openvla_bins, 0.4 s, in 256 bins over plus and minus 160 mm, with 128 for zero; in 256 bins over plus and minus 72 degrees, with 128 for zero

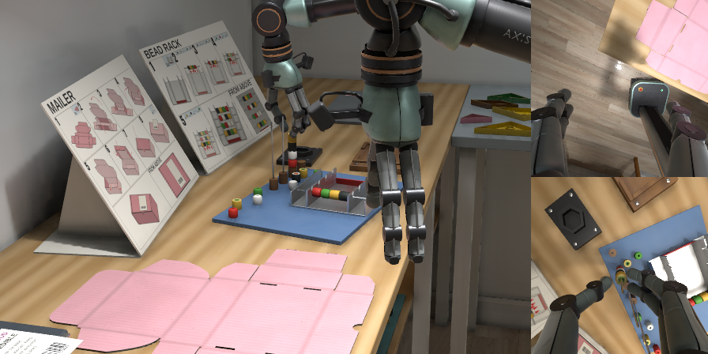R 51 -103 1815, 17 90 40, 66 20 -72, 20, tips 0 -19 145, 12 18 146, -12 18 147. L 127 44 918, 3 95 32, -8 -32 94, 126, tips 0 75 145, 12 -74 147, -12 -74 147. Base. Camera 599, -2 -95 -32

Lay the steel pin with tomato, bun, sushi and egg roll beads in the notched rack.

131 83 111 141 126 132 49 128 126 128 128 129 128 128 129 128 128 128 128 128 128 128 255 128 128 128 128 128 128 128 128 128 128 128 128
